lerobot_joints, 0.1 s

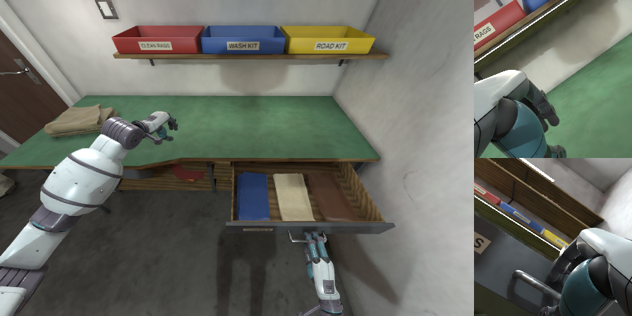R joints -22 24 -6 113 34 46 -20, 373 -280 712, 93 0 -38, 38 0 93, 43, tips 21 27 153, 30 90 154, 6 90 154. L joints 46 44 -17 112 31 -54 23, 791 306 924, 41 -7 -91, -90 15 -42, 32, tips 22 -32 153, 30 -84 155, 6 -84 154. Torso joints 448. Base. Head 0 49. Camera 210 0 1402, 66 0 -75, 0 -100 0
{"right_j1.pos": -21.9, "right_j2.pos": 23.6, "right_j3.pos": -6.3, "right_j4.pos": 112.7, "right_j5.pos": 34.1, "right_j6.pos": 45.8, "right_j7.pos": -20.0, "right_grip.pos": 36, "right_thumb_x.pos": 21.1, "right_thumb_y.pos": 26.6, "right_thumb_z.pos": 153.1, "right_index_x.pos": 29.6, "right_index_y.pos": 89.7, "right_index_z.pos": 154.1, "right_middle_x.pos": 5.9, "right_middle_y.pos": 89.8, "right_middle_z.pos": 154.1, "left_j1.pos": 46.2, "left_j2.pos": 44.4, "left_j3.pos": -17.0, "left_j4.pos": 111.6, "left_j5.pos": 30.5, "left_j6.pos": -53.5, "left_j7.pos": 22.5, "left_grip.pos": 27, "left_thumb_x.pos": 21.5, "left_thumb_y.pos": -31.7, "left_thumb_z.pos": 153.0, "left_index_x.pos": 29.6, "left_index_y.pos": -83.9, "left_index_z.pos": 154.7, "left_middle_x.pos": 5.8, "left_middle_y.pos": -84.1, "left_middle_z.pos": 154.3, "t1.pos": 448.2, "forward.pos": 0.0, "left.pos": 0.0, "turn_left.pos": 0.0, "pan.pos": 0.0, "tilt.pos": 48.6}

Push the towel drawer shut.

{"right_j1.pos": -21.5, "right_j2.pos": 23.5, "right_j3.pos": -6.3, "right_j4.pos": 112.6, "right_j5.pos": 34.2, "right_j6.pos": 45.4, "right_j7.pos": -20.0, "right_grip.pos": 36, "right_thumb_x.pos": 21.3, "right_thumb_y.pos": 27.0, "right_thumb_z.pos": 153.1, "right_index_x.pos": 29.6, "right_index_y.pos": 89.7, "right_index_z.pos": 154.1, "right_middle_x.pos": 5.9, "right_middle_y.pos": 89.8, "right_middle_z.pos": 154.0, "left_j1.pos": 46.2, "left_j2.pos": 44.4, "left_j3.pos": -16.9, "left_j4.pos": 111.6, "left_j5.pos": 30.5, "left_j6.pos": -53.5, "left_j7.pos": 22.5, "left_grip.pos": 27, "left_thumb_x.pos": 21.2, "left_thumb_y.pos": -31.0, "left_thumb_z.pos": 152.9, "left_index_x.pos": 29.7, "left_index_y.pos": -84.6, "left_index_z.pos": 154.7, "left_middle_x.pos": 6.0, "left_middle_y.pos": -84.0, "left_middle_z.pos": 154.0, "t1.pos": 448.2, "forward.pos": -0.1, "left.pos": 0.0, "turn_left.pos": 0.0, "pan.pos": 0.0, "tilt.pos": 48.6}
